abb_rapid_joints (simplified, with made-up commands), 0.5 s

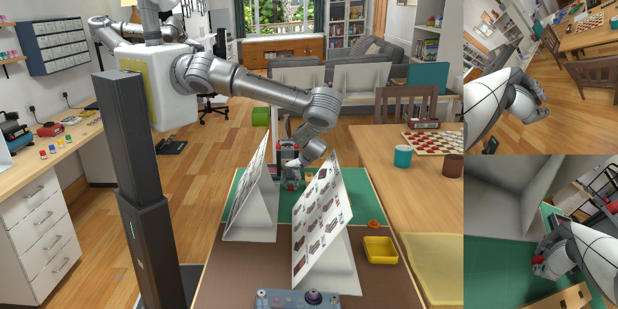R joints 46 63 -86 103 105 -33 -72, 455 -271 17, 0 0 -100, -14 99 0, 18, tips 15 32 134, 26 67 136, 7 67 135, -11 44 71. L joints 64 112 -58 140 79 -53 52, 499 398 489, 0 0 -100, -100 10 0, 12, tips 16 -37 134, 26 -65 136, 7 -65 135, -11 -44 71. Torso joints 861. Base. Camera -540 -1134 769, 57 72 -40, 76 -65 -8
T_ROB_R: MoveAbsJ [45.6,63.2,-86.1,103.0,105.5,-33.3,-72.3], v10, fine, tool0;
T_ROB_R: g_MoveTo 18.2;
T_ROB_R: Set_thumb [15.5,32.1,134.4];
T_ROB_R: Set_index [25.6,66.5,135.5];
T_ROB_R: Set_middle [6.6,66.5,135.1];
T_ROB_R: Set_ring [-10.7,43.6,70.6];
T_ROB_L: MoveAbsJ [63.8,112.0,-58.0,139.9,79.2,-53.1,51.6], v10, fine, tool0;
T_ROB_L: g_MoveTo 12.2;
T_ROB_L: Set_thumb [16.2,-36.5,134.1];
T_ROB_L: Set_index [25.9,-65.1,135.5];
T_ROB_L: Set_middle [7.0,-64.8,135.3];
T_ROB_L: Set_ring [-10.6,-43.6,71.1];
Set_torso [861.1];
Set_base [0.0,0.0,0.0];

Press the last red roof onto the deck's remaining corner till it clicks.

T_ROB_R: MoveAbsJ [46.3,64.4,-85.9,104.8,105.1,-33.7,-71.0], v30, fine, tool0;
T_ROB_R: g_MoveTo 2.3;
T_ROB_R: Set_thumb [16.7,48.2,129.1];
T_ROB_R: Set_index [24.9,58.4,133.3];
T_ROB_R: Set_middle [6.7,59.3,132.9];
T_ROB_R: Set_ring [-10.6,43.7,64.4];
T_ROB_L: g_MoveTo 12.3;
T_ROB_L: Set_thumb [16.3,-36.5,134.2];
T_ROB_L: Set_middle [7.0,-64.4,135.3];
T_ROB_L: Set_ring [-10.6,-43.8,70.8];
Set_base [0.2,-0.1,0.0];
